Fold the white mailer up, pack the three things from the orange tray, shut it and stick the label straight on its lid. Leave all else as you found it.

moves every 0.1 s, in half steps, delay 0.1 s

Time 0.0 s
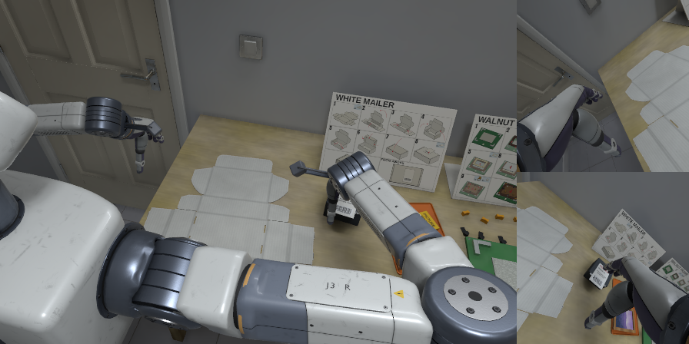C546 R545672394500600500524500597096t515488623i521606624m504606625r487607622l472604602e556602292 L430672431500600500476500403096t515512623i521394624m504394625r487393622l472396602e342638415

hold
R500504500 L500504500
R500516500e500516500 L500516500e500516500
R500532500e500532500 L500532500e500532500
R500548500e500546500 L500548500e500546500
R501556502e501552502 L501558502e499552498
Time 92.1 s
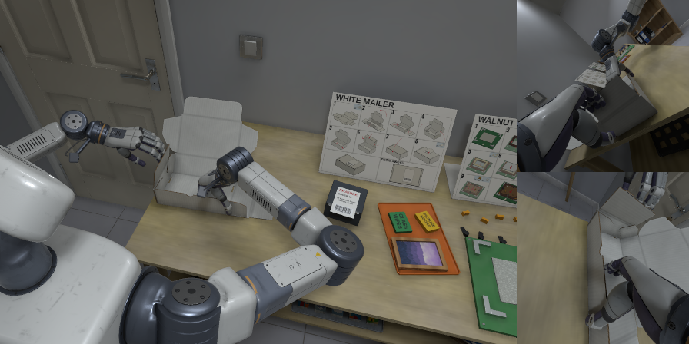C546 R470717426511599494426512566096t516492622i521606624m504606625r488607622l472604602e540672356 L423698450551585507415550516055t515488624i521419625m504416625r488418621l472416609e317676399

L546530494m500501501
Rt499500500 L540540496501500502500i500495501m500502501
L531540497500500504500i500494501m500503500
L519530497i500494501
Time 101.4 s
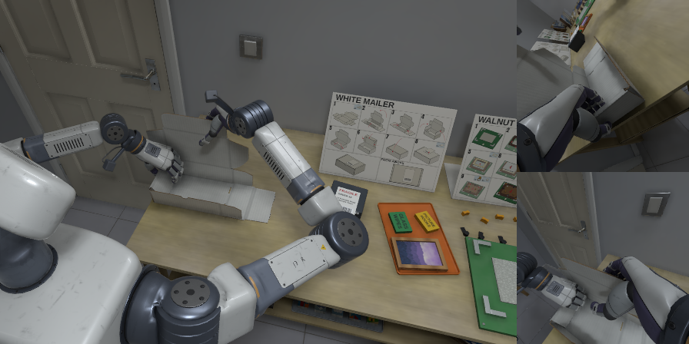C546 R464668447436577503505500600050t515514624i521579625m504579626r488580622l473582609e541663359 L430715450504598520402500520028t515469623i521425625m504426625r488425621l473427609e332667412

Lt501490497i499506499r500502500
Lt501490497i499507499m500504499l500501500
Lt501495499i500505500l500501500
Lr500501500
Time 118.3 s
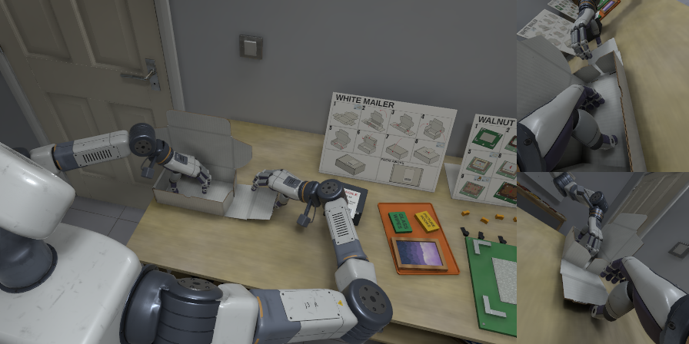C546 R506714431454584529429446545060t515509624i521584626m504585625r488585622l473587609e550678329 L450718439501600499400501491070t515496624i521411625m504412625r487410622l472408608e348673415

Lm500498501
R500504504500500500500
Lm500497501
Rt500499501 Lt500498501
R496492505500496500500 Li501500501m500496502
R487474506501486502500 Lt500497501
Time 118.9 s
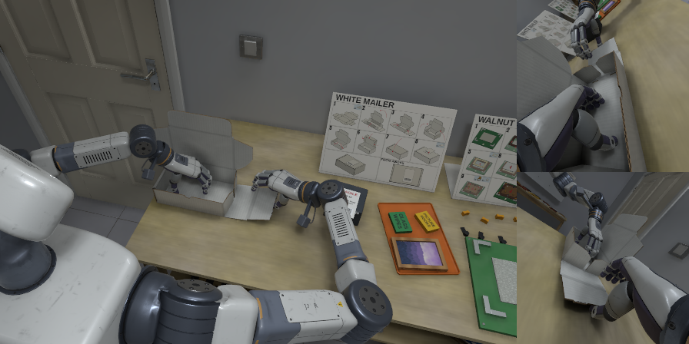C546 R506714430454584529429446545061t515509624i521584626m504585625r488585622l473587609e550678329 L450718439501600500400501491070t515497624i521411625m504413625r487410622l472408608e348673415

R475450509501480502500e500484531 Lm500495502
R466432510499480498500t501503500e504472536 Li501499500
R454428513495482492500 Lm499494501
R441434516493484485500t500505500 Lt499497500
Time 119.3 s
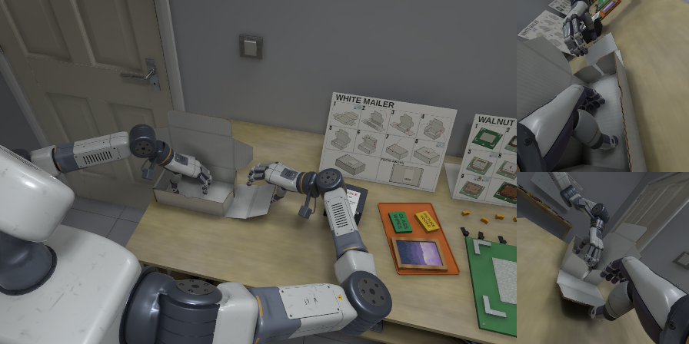C546 R501703431452584524424446536064t515506625i521584626m504585625r488585622l473587609e550674335 L450718439501600500400501490070t515497625i521411626m504413625r487410622l472408608e348674415

R432444520492484484500t500505500 Lm499493501
R430454521493486485500 Lt499496500i500499499
R430468521494488487500t500505500 Lm499493501
R434480519494492487500t500505500 Lm499493501
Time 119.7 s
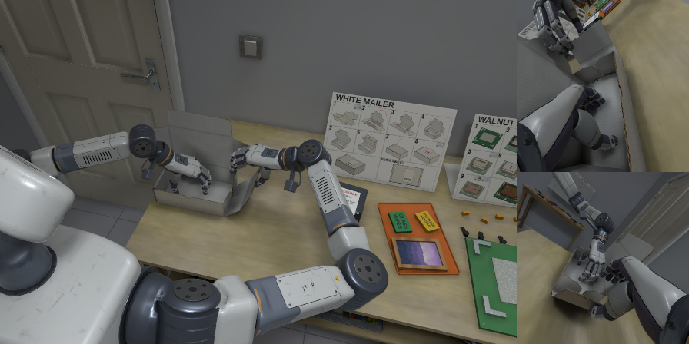C546 R490694433458589516416455531062t515508625i521584626m504585625r488585622l473587609e548670343 L450718439501600500400501490070t515496624i522410626m504412625r487410622l472408608e348674415

R434488519494492487500e481480548 Li499501500m499492501
R435492520495494489500
R450494518497496492500
R471498511500498496500 Lm500492502
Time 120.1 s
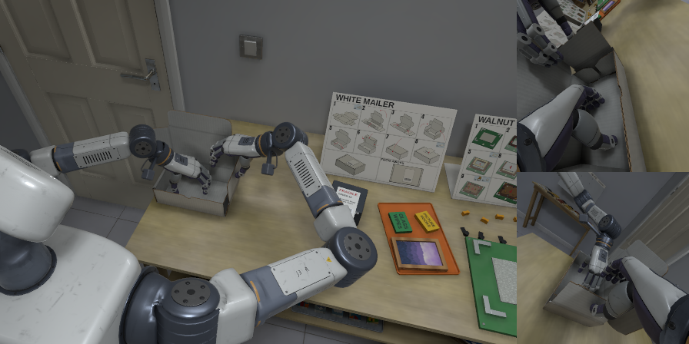C546 R476690436466594510410465527059t515511625i521584626m504585625r488585622l473587609e543666355 L450718439501600500400501490070t515496624i521411625m504412625r487410622l472408608e348674415

R510502501501500502500
R550508492504504510500t501501499 Lm500492502
R580514487505508516500
R589520484504510517500 Lt499497501m499491502
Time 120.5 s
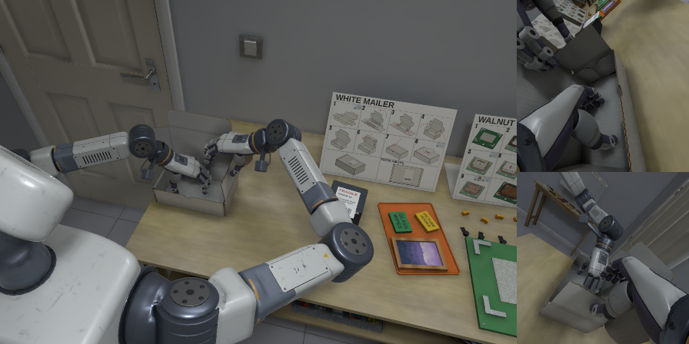C546 R479690436464593512411462527058t515511624i521584626m504585625r488585622l473587609e546668350 L450718439501600500400501490069t515496624i521411625m504411625r487410622l472408608e348674415

R586526483504510517500e525512442
R580534485504508514500t500499501
R580534485506510510500t500512501i500489500m500488501r500488500l500488500 Lm499490501
R585528484512512507500
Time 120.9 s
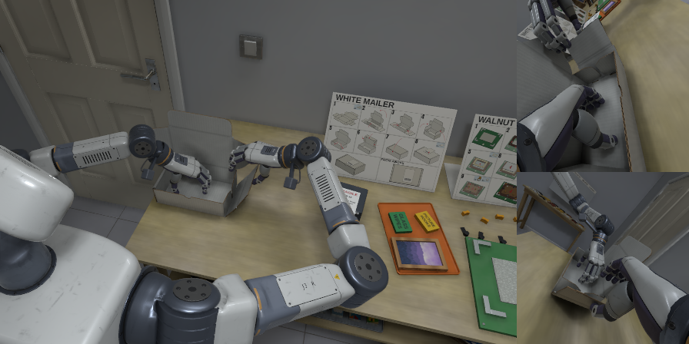C546 R493693432457589517417453531059t515511624i521584626m504585625r488585622l473587609e549670341 L450718439501600500400501490069t515496625i521411625m504412626r487410622l472408608e348674415

R589516484518514503500t500511500i500489500m500488500r500488500l500489500
R594508483524514501500t500502499i500498499m500499499r500494500l499495500e520494435 Lt499497500m499490501
R577504487521512499500t500507498i500495499m500497499 Lm499489501
R544502495512506500500t499500500i500498500
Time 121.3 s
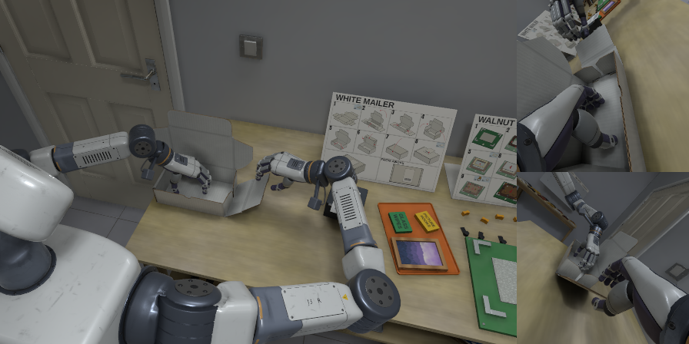C546 R512696429456584533422446532036t515522624i521573625m504573625r488571622l473573609e553670327 L450718439501600500400501490069t515495625i521411625m504412625r487410622l472408608e348674415

Rt500506499i500495500m500496500
R502504506500500500500t501511498i500493499m500496499 Lm500489500
Rt500501500i500499500m500499500 Lt500497499
R504510502t500496501
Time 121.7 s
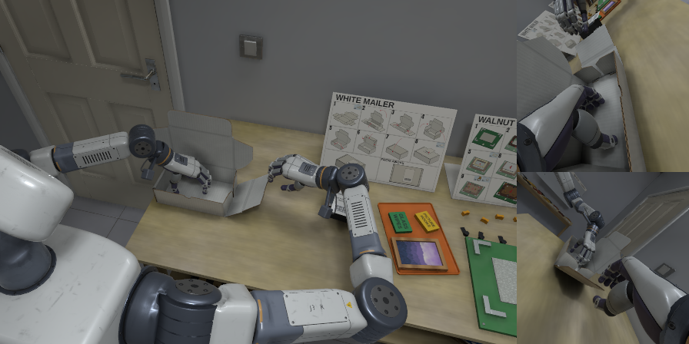C546 R515696428457583537422446532021t516531623i521566625m504568625r488570622l472572609e554670326 L450718439501600500400501490071t515496625i521411625m504409625r487410622l472408608e348674415

R510530501498496501500t499493502m500501501
R516554499498494501500 Lt499497500m500494501
R511562502498494501500
R500554504 Lt499497501m500496502
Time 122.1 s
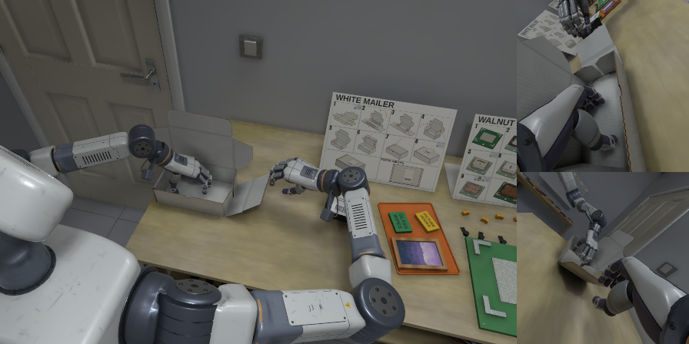C546 R517703428456583535422445530029t515525624i521569625m504569625r488570622l472572609e552673327 L450718439501600500400501490072t515496624i521411625m504407625r487410622l472408608e348674415

R482542509500496500500
R468528513500496500500t500495500i500506500m500505500r500505500l500505500 Lm499496502
R458500515500494500500t500488500i500513500m500512500r500511500l501509500 L497526499m499496502
R451468517500494500500r500511500e500490519 Lm499497502
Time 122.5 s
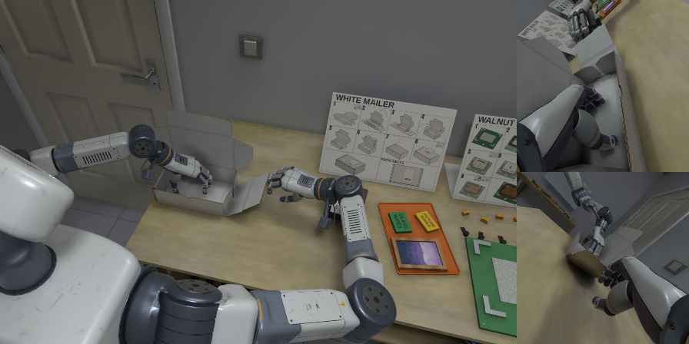C546 R514709429455582534421445528031t515524625i521570625m504570625r488571622l472573609e550676329 L450718439501600500400501490072t515496624i521411625m504408625r487410622l472408608e348674415

R441450519499494498500m500511499l500507500e502482525
R434450523497494495500m500507499e499482532 Lm500497501
R423462525497492492500m500505499e492488540 Lt499495501
R423474525497490492500m500503500e487492544 Lm500498501
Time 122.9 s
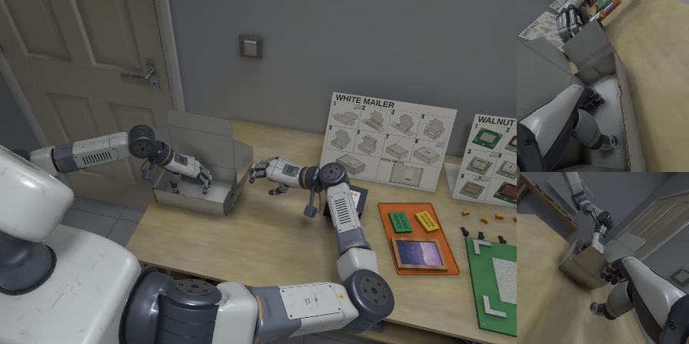C546 R501700432455584531419447525055t515513625i521581625m504584625r488582622l472584609e550674335 L450718439501600500400501490072t515496624i521411625m503409626r487410622l472408608e348674415

R427492523
R436504519m500500501
R447518517 Lt500496500i500502500m501500500
R455528515500500500500m500499501 Lt500493500i500504501m501502500
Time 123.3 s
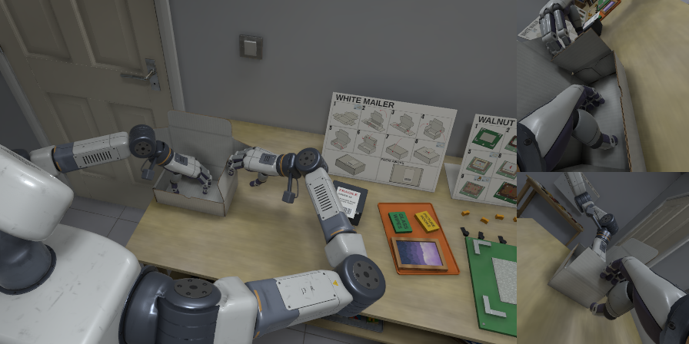C546 R487698435457585529416450522055t515512625i521579625m504585625r488582622l472584609e547675342 L450718439501600500400501490071t515496625i521411625m503409625r487410622l472408608e348673415

R461538513499500498500m500497500 Lt501490500i500505501m501503500
R467542512498500494500i501505501 Li500503500
R478542510496500486500i501505501 Lt500492500i500502500
R484538508494500480500t500505500i500497501m500495500r500495500l500496500 Lt500493500i500502500m500502500
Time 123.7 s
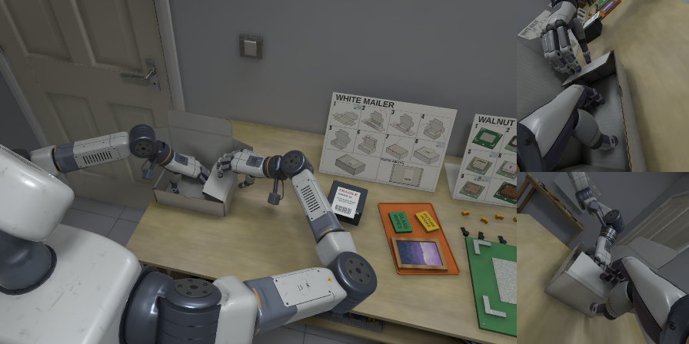C546 R480704437459586529415452522054t515512625i521581625m504582625r488582622l472584609e544677345 L450718439501600500400501490070t515496624i521413625m504409625r487410622l472408608e348673415

R488530508492500472500i500495500m500495500e501474523 Lt500494500i500501500
R492526505491500468500i500496500m500495500r500495500l500496500e503466527 Lt500495500i500499500
R494524506491500468500t500500499m500499500r500495500l500495500 Lt500496500
R498516504492500472500t500503500i500499500 Lt500497500
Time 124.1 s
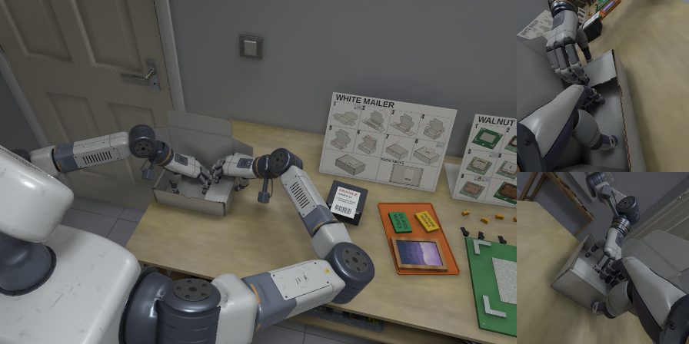C546 R479709438472593525409466524046t515517625i521578626m504577625r488577622l472580609e544673348 L450718439501600500400501490070t515497624i521413625m504409625r487410622l472408608e348674415

R500516504492500477500t500506500i500498500m500499500
R500516504493500478500t500506500m500499500 Li500499500
R503514505494500480500t500506499i500496500m500497500r500498500l500497500 Lt500498501
R505514504495500482500t500505499i500495500m500496500r500496500l500496500 Li500498500
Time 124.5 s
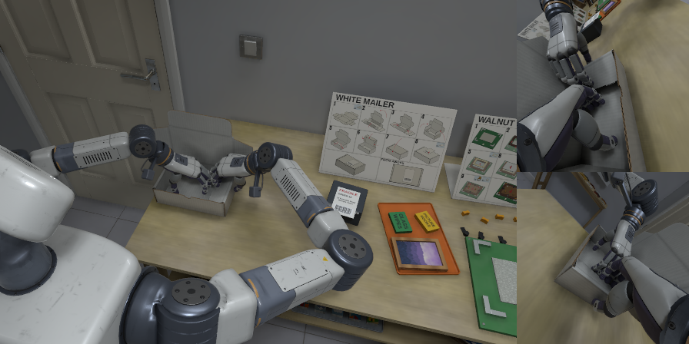C546 R479712438490597520404485525040t515522624i521576625m504576625r488573622l473576609e543668353 L450718439501600500400501490070t515497624i521413625m504409625r487410622l472408608e348674415

R508516505498500485500t500505499l500496500
R508516505500500486500i500496500m500497500r500497500l500497500
R508516505500502486500t500503500i500496500m500497500r500497500l500497500
R507516503500502486500t500503500
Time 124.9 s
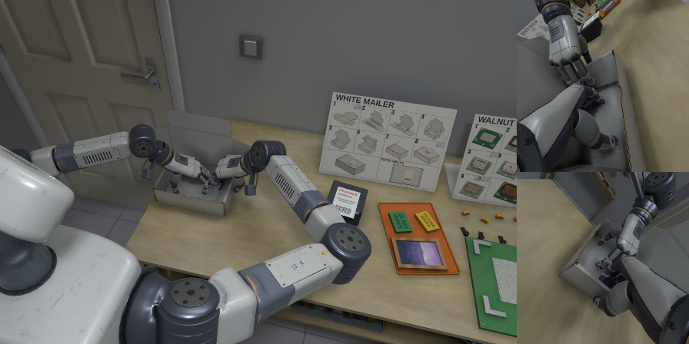C546 R480713438500598520403495525030t515527623i521572625m504572625r488569622l473571609e543667355 L450718439500600500400500490070t515496624i521413625m504409625r487410622l472408608e348674415

Ri500496500m500497500r500497500l500497500
R505508504t500503500m500497500l500497500
R505506504t500503500i500497500r500497500l500497500
Ri500496499m500497499l500497500
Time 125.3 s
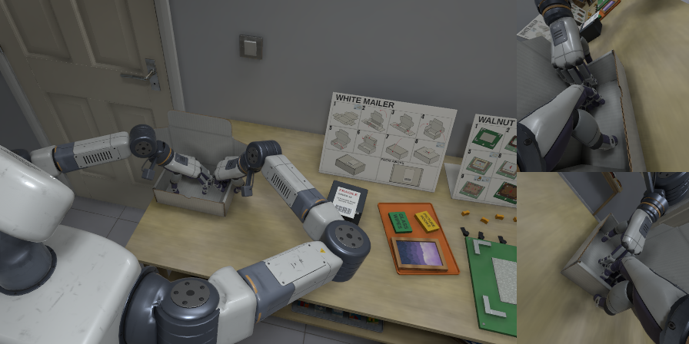C546 R480715438505598520403500525024t515530623i521569625m504569625r488566622l473568609e543666355 L450718439500600500400500490070t515496624i521413625m504409625r487410622l472408608e348674415

R504504502500500500500t500504499i500496499m500497499r500497500
Rt500506498i500495499m500497499l500498500
Rt501506498
R500502504t501507498i500495499m500497499r500497499 L502502503500500500500
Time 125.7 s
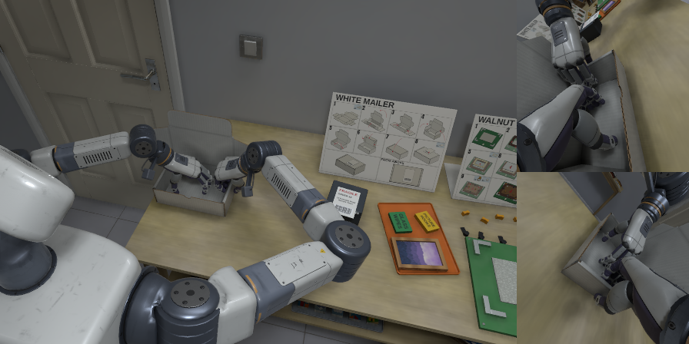C546 R481715438505598520403500525020t515532623i521567625m504567625r488564622l473565609e543666355 L450718439500600500400500490070t515497624i521413625m504409625r487410622l472408608e348674415

R499502503t501507498i500495499r500496499l500499500
Rt501508498m500497500
Rt501510498i499494499
Rt501511497m500497500
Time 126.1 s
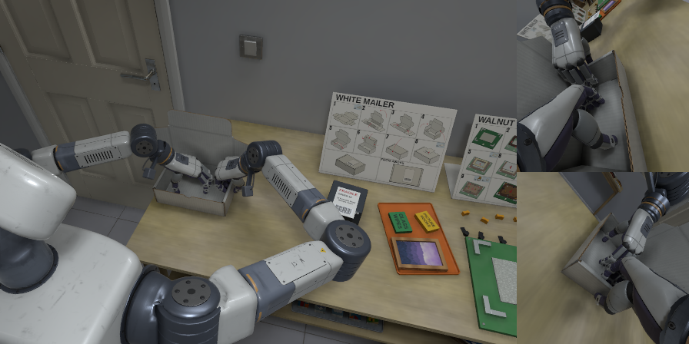C546 R481715438505598520403500525018t515533623i521565625m504565624r488563622l473564609e543666355 L451718440500600500400500490070t515496625i521411625m504411625r487410622l472408608e349674415

Rt501513496i499493498m500496499r500497499l500499500 L497506499t501497500i500501500
Rl500498500 L494518499t501496500m500501500
R500500500t501511497 L492526498
Ri500494499 Lt501498500
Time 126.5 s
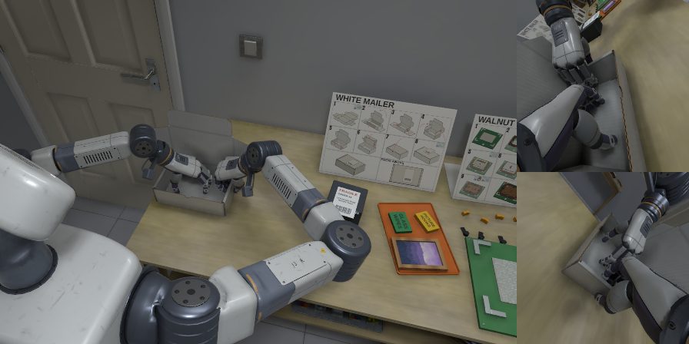C546 R481715438505598520403500525017t515533623i520565625m504565625r487563622l473562609e543666355 L450718440501600500400501490069t514495624i521412625m504410625r487410622l472408608e348674415

Rt502510497 L494526499
Rt502509498m500497499 Lt501499500
Rt501508498i500495499 L494526499
R501502502 Lt501500500i500499500
R503500501502498506500t502518494i500490497m500495498r500496499 Lm500501501
R507500500505494518500t503524491i500487496m501493498
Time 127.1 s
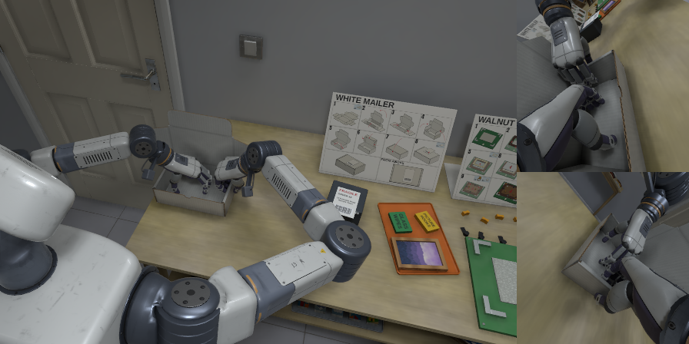C546 R481715438505598520403500525017t515533624i521565625m504565625r487562622l473562609e543666355 L450718439501600500400501490069t514495624i521412625m504410625r487410622l472408608e348674415

R509498499507492526500t503525490i500486495m501493497r501495498
R509496499507492529500t503525490i499484495m501491497r501494498l500499500
R507496500507492529500t503525489i499483494m500490496
R507494500507492529500t503525489i499482494m500490496
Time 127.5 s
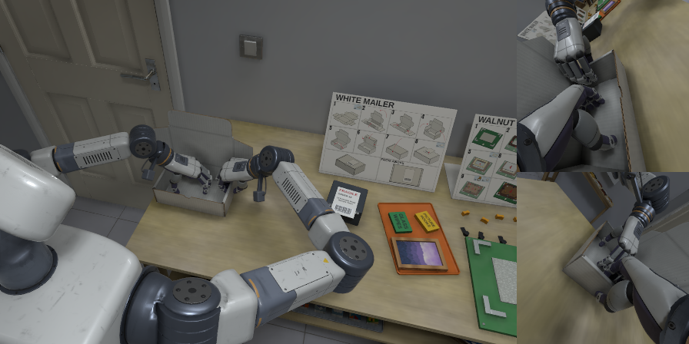C546 R482715437485596524404481519011t516537623i521563625m504563625r488562622l473561609e544672350 L450718439501600501400501491069t514496624i521412625m504411625r487410622l472408608e348674415

R506492501507494529500t503525489m500491496r501494498l500498500
R504490502506496527500r500494498l500497499 Lt501499501
R501490502503498519500t503523490i499489496m500494498l500496499
R499492503502500511500t503524489
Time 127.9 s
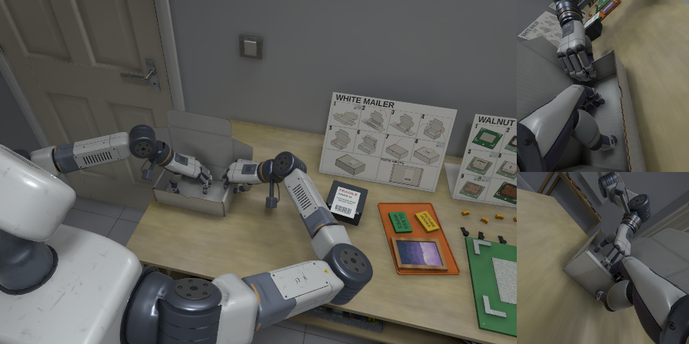C546 R482714437470592526407465515004t516539622i521558624m504558623r488559621l473562610e544676348 L451718439501600501400501491069t514496624i521412625m504411625r487410622l472408608e348674414

hold
Rr501495498l501495499 L493528500
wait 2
R498498501511504491500t502522490i500491496m500496498r500496499
R496500500523506481500t502519492i500493497m500497499r500497499
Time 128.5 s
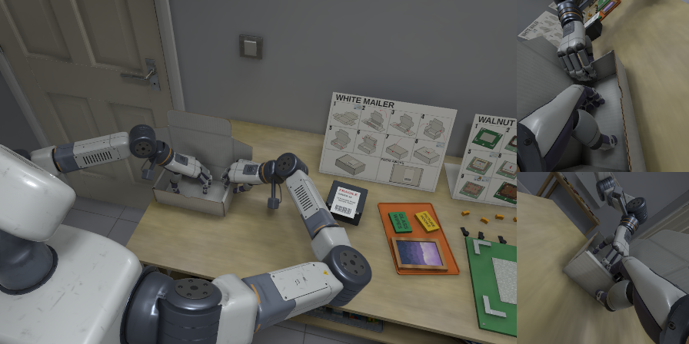C546 R482714437468591526408464515004t515539622i520557624m504558624r488558621l472562610e544677347 L451718439501600501400501491069t514496624i521412625m504411625r487410622l472408608e348674415

R494502499532508475500t501517494i500494498m500498499e522482472
R494504499532508475500t501515494i500495498r501496498l502496499
R494508499531508473500t500513495i500496499 L493526500498500501500
R496512500531508473500t500512495
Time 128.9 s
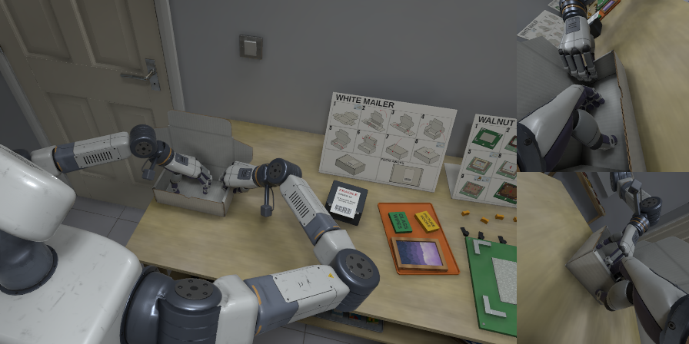C546 R482715437485588544403477513004t516539622i521558624m504558624r488558622l472560610e547673342 L450718439501600501400501490070t514496624i521411625m504411625r487410622l472408608e348674415

R496514500532508472500t499511496i500496499r500497499
R496518500531508473500
R496520500531506473500t498510497
R497522502527506476500
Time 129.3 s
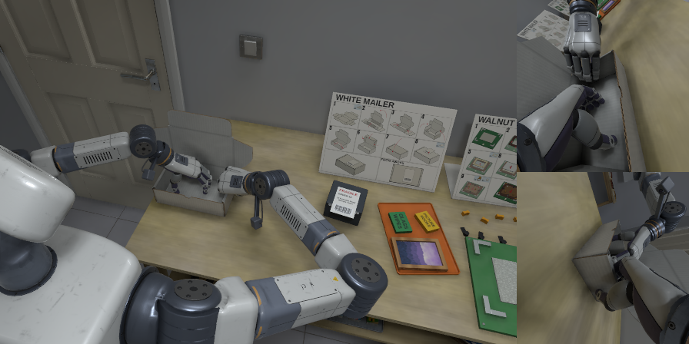C546 R482715437501580560401491514004t517540622i521558624m504558624r487558622l473559609e549672339 L450718439500600501400500490069t514495624i521411625m504411625r487410622l472408608e348674415

R498522504524504482500i500496499m501498499r501497499
R498522504520502490500l499500500
R500524504517500494500
R500524504517500496500i500497499
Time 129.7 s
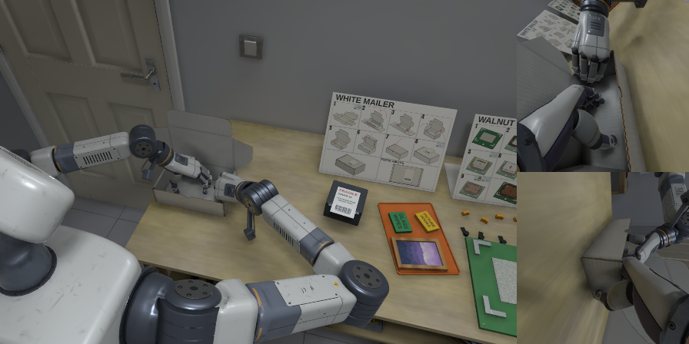C546 R482716437512567573401500516004t515539623i521558624m504558624r488557621l473558609e549674336 L450718439500600501400500490069t514495624i521411625m504411625r487410622l472408608e348674415

R502528503517500496500t499510497r500498499
R501532502516500495500t501511496i499495498
R501532502513500494500
hold
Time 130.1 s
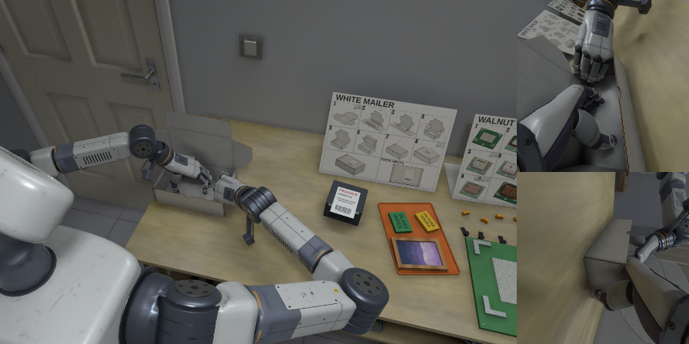C546 R482715438513561578401499517004t517538623i521557624m505558624r488557621l472558609e549677334 L450718439500600501400500490069t514495624i521411625m504410625r487410622l472408608e348674415

Rr500499500
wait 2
Rr500498499 L496508500
R502532503507498496500 L494494502497502502500t501497500i500506500m500502500r500509500l500507501
R505530511502496496500 L489488505496508512500t501492500i500508500m501503500l500509501
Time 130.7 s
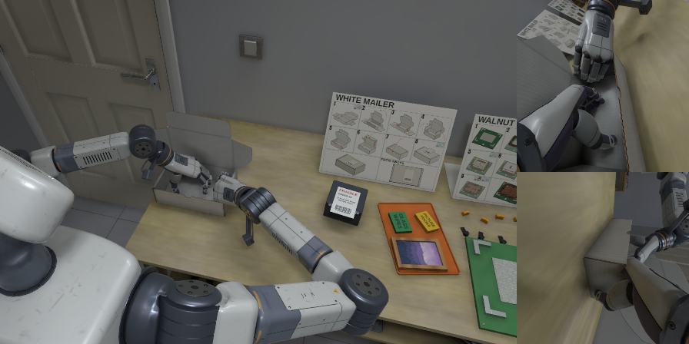C546 R481715438513561579401499517004t517538623i520557624m505557624r488557622l472558609e549677334 L450718439500600501400500490069t514495624i521411625m503410625r487410622l472408608e348674415

R510526522495496496500r500498499e500484522 L485488510495514522500t501486500i500510500m500505500
R512522530489498498500e497478533 L481492512494518528500t501482499i500510500m500506500r500503500l500503500
R514518534487498499500t501511496e495476537 L481496515492520529500t500498500i500504500m500504500r500505500l500504500
R512514530484498501500i500494498r500499500 L480496513492520529500t499501500i500502500m500505500
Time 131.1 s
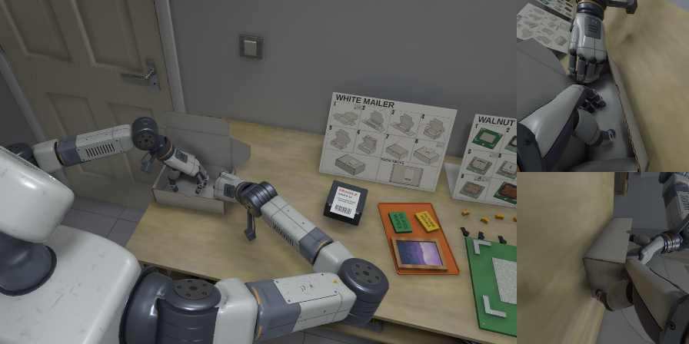C546 R481716440510565576401499514004t516539622i520558624m505558624r488557621l472558609e549673338 L447716440488599498401488498048t516482624i521422625m504415625r487419622l472417609e351670417

R512510526482496502500 L482494509494520528500m500505500
R508510516 L488496508497512518500m500505500
L496500505498506508500t500498500i500501500m500500501
R503512501496500498500 L498502501t501491499i500505500m500501500
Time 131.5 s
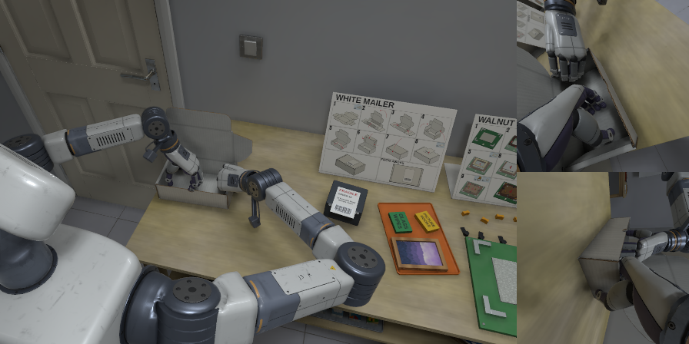C546 R483716445508571570401499512004t516539622i520558624m505558624r487557621l472558609e548669344 L442715442471596497405472511045t515483624i520423625m504421625r488423622l473421609e358665419

Lt501500500i501500500m500502500
Lt500502500
hold
Li500499500
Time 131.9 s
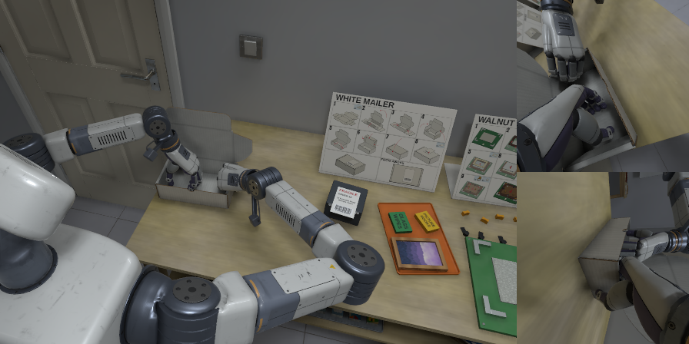C546 R483716445508572569401500511004t516539622i520558624m505558624r487557621l472558609e548669344 L442715442470595496405471512042t515481624i521424625m504423625r488423622l473421609e359665419

hold
L501500497
hold
L499500498
hold
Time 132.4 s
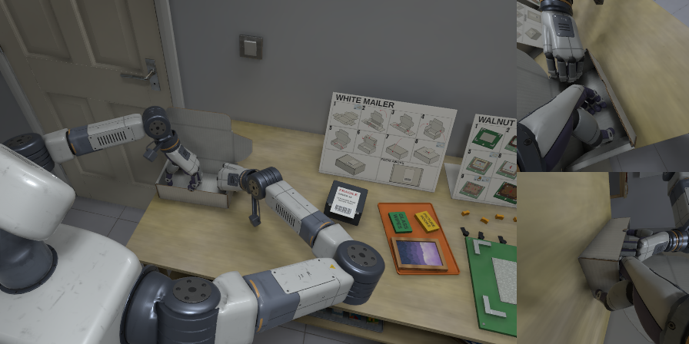C546 R483716445508572569401500511004t516539622i520558624m505558624r487557621l472558609e548669344 L442715441470595497405471512044t515482624i521424625m504424625r488423622l473421609e358665419

hold
hold
B500498500
B500488500
B500473500
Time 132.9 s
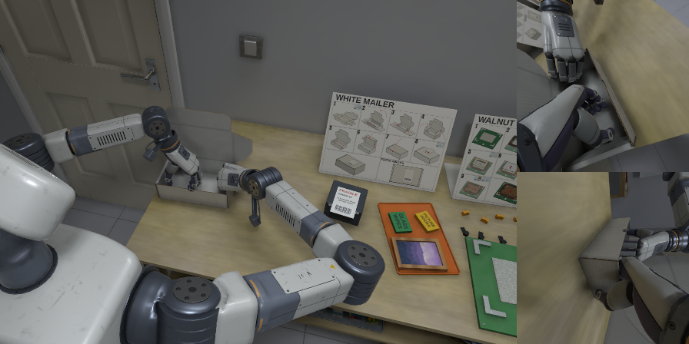C546 R483716445508572569401500511004t516540622i520558624m505558624r487558622l472558609e548669344 L442715441471595496405471512044t515482624i521424625m504424625r488423622l473421609e358665419

Ri500493497m500497499r500497499 B500458500
B500447500
B500442500
B500441500
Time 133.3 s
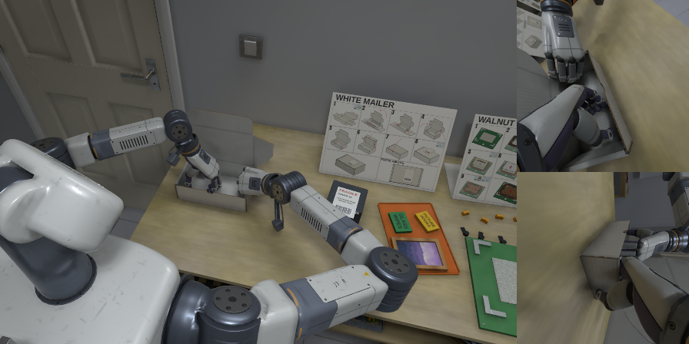C546 R501716441508572569401500511004t516540622i520559624m504558624r487557621l472558609e563669341 L460715437471595496405471512044t515482624i521424625m504424625r488423622l473421609e373665415

B500448500
B500458500
B500473500
B500488500
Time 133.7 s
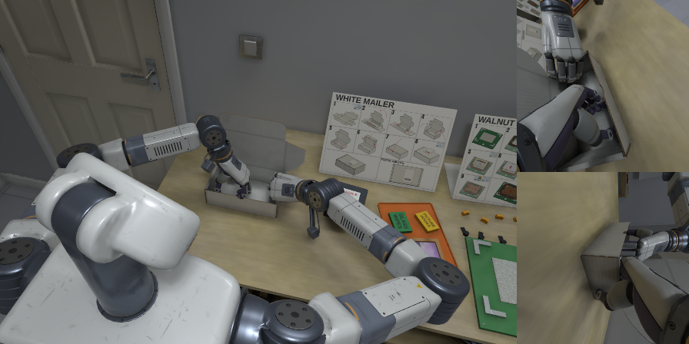C546 R521716436507571570401499511003t516540622i520559624m504558624r487557621l472558609e585669336 L481715432470595497405471512044t515482624i521424625m504424625r488423622l473421609e395665410

hold
hold
hold
hold
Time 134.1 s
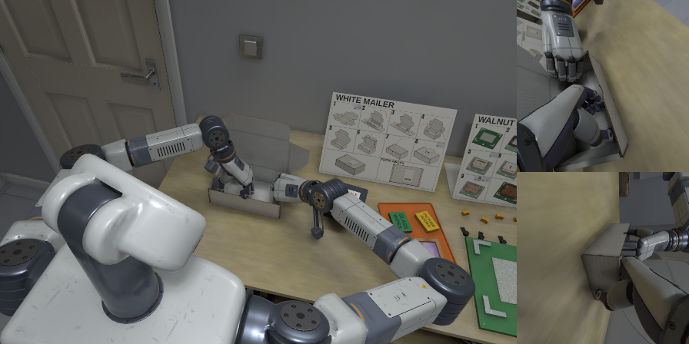C546 R522716436508572569401500511003t517540622i520559624m504558624r487556621l472558609e588669335 L481715432470595496405471512044t515482624i521424625m504424625r488423622l473421609e398665409

hold
hold
hold
R500500500500500500500
hold
